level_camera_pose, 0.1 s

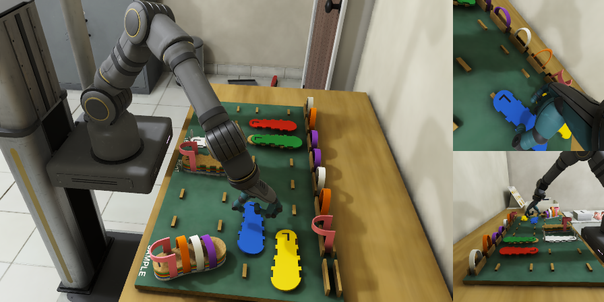R 67 600 551, -22 98 2, 97 22 -8, 30, tips 12 10 91, 13 69 92, 5 36 62. Base. Camera 650, 1 61 79, 100 -1 0
R517650388478598502597522492030t500500500i500500500m500500500 B500500500

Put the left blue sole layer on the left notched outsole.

R517652388479598502597522492031m500501499
